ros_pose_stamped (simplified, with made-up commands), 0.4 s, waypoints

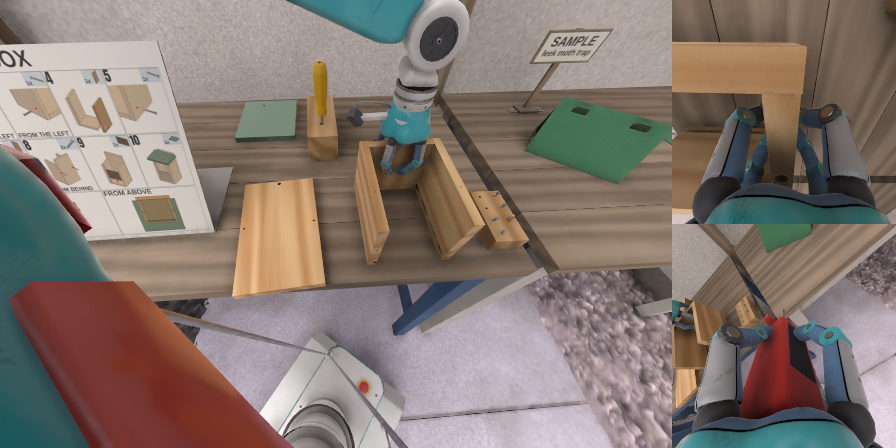R 378 -327 1022, 72 41 -56, -39 -43 -81, 34, tips 0 -24 122, 22 0 122, 0 23 122, -25 0 122. L 492 149 922, 1 0 -100, 9 100 1, 17, tips 0 16 120, 14 0 122, 0 -14 122, -17 0 122. Base. Head 35 55. Camera 135 41 1225, 47 33 -82, 57 -82 0
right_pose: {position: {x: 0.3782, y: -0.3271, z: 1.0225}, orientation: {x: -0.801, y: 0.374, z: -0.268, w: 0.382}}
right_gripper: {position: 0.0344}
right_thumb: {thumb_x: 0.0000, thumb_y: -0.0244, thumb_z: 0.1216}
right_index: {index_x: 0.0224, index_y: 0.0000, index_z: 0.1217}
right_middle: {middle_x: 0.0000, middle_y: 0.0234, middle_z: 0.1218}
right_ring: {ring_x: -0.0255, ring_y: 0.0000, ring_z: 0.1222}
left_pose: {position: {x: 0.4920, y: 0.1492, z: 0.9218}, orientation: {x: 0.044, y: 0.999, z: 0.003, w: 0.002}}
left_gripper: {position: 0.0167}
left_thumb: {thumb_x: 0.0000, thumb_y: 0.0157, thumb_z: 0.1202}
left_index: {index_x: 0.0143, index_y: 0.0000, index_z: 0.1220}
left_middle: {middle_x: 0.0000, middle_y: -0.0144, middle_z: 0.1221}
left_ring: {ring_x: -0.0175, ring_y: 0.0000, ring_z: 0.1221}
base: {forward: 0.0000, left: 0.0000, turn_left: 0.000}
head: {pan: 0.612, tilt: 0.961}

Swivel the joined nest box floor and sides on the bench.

right_pose: {position: {x: 0.3781, y: -0.3278, z: 1.0231}, orientation: {x: -0.801, y: 0.374, z: -0.268, w: 0.382}}
right_gripper: {position: 0.0195}
right_thumb: {thumb_x: 0.0000, thumb_y: 0.0145, thumb_z: 0.0898}
right_index: {index_x: -0.0246, index_y: 0.0000, index_z: 0.0726}
right_middle: {middle_x: 0.0000, middle_y: -0.0247, middle_z: 0.0727}
right_ring: {ring_x: 0.0245, ring_y: 0.0000, ring_z: 0.0721}
left_pose: {position: {x: 0.4919, y: 0.1485, z: 0.9198}, orientation: {x: 0.042, y: 0.999, z: 0.006, w: 0.003}}
left_gripper: {position: 0.0020}
left_thumb: {thumb_x: 0.0000, thumb_y: -0.0174, thumb_z: 0.0903}
left_index: {index_x: -0.0288, index_y: 0.0000, index_z: 0.0679}
left_middle: {middle_x: 0.0000, middle_y: 0.0297, middle_z: 0.0661}
left_ring: {ring_x: 0.0284, ring_y: 0.0000, ring_z: 0.0670}
